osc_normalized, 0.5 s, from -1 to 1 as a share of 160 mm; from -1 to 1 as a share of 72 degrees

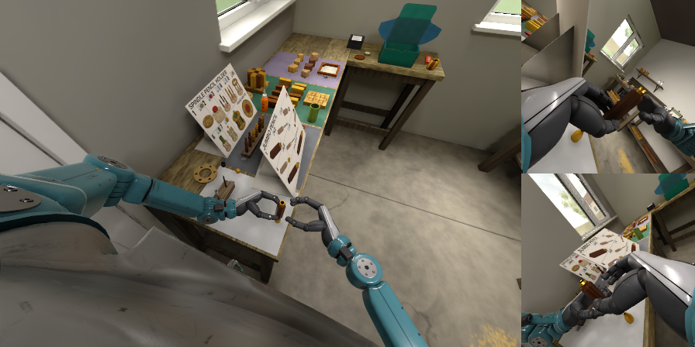R 367 50 154, -9 98 -17, 100 9 0, 42, tips 15 18 124, 24 75 126, 6 75 125. L 362 92 114, -8 -99 -9, -100 8 -1, 18, tips 14 -30 123, 23 -63 125, 7 -63 125. Base. Head 25 53. Camera 103 31 668, 54 25 -80, 42 -91 0

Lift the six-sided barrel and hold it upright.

[-0.011, 0.035, -0.012, 0.012, -0.010, -0.042, 0.31, 0.000, 0.034, 0.000, 0.000, -0.028, 0.000, 0.000, -0.032, 0.000, 0.001, -0.005, -0.002, 0.000, 0.000, 0.000, 0.93, 0.000, 0.000, 0.000, 0.000, 0.000, 0.000, 0.000, 0.000, 0.000, 0.000, 0.000, 0.000, 0.000, 0.000]
